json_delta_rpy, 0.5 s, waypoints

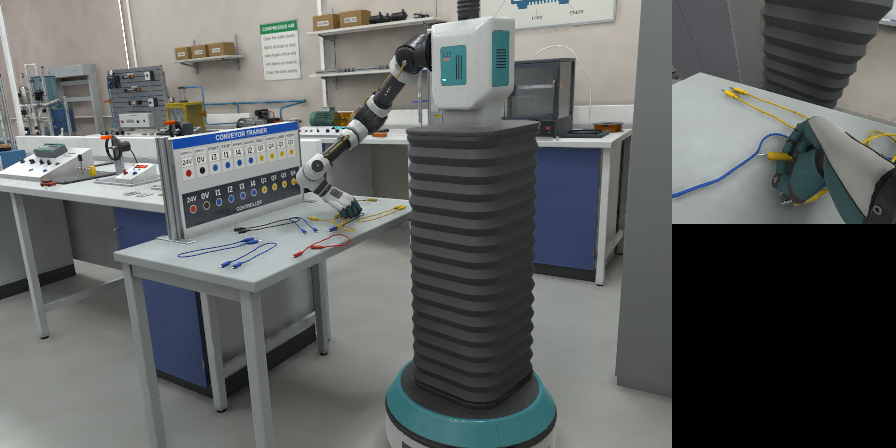R 70 -443 776, -47 -8 -88, -18 98 0, 2, tips 19 35 107, 19 60 108, 7 43 74, -10 40 66, -21 40 60. Base. Camera 1481 953 1256, -67 -70 -25, -71 70 -6

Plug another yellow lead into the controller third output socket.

{"arm": {"position": {"x": -1.4, "y": -0.5, "z": -2.3}, "rotation": {"roll": 0.0, "pitch": 0.3, "yaw": 0.0}, "grip": 0.00, "thumb": {"thumb_x": 0.3, "thumb_y": 10.8, "thumb_z": -6.4}, "index": {"index_x": 1.9, "index_y": -12.4, "index_z": -6.6}, "middle": {"middle_x": 0.1, "middle_y": 0.0, "middle_z": -4.8}, "ring": {"ring_x": 0.1, "ring_y": -0.1, "ring_z": -4.7}, "little": {"little_x": 0.6, "little_y": -0.2, "little_z": -4.2}}, "base": {"forward": 0.1, "left": 0.0, "turn_left": 0.0}}
